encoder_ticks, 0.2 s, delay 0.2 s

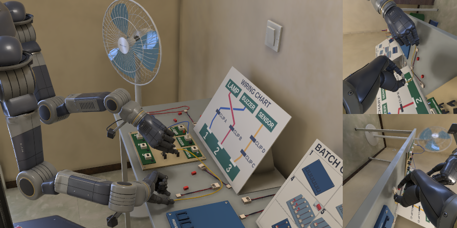R joints 66 19 -22 79 69 -91 -149, 477 -378 21, 80 0 -59, 0 100 0, 11, tips 15 29 124, 15 65 125, 6 44 75, -10 40 66, -21 39 60. L joints -60 41 16 66 -11 -46 -65, 527 -263 117, 79 -1 -61, 1 100 0, 3, tips 15 -33 124, 16 -59 126, 6 -45 64, -10 -42 57, -22 -41 52. Torso joints 532. Base. Camera 210 -1248 814, 26 84 -48, 96 -30 1
2804,2261,1793,2952,2830,1014,354,11,15,29,124,15,65,125,6,44,75,-10,40,66,-21,39,60,1368,2519,2231,2803,1920,1528,1312,3,15,-33,124,16,-59,126,6,-45,64,-10,-42,57,-22,-41,52,532,0,0,2048

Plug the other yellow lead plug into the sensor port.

2805,2251,1798,2929,2837,1029,318,10,15,29,124,15,65,125,6,44,74,-10,40,66,-21,39,60,1369,2520,2231,2802,1920,1529,1312,0,17,-40,122,17,-51,124,6,-45,65,-11,-43,57,-22,-41,52,532,0,0,2048
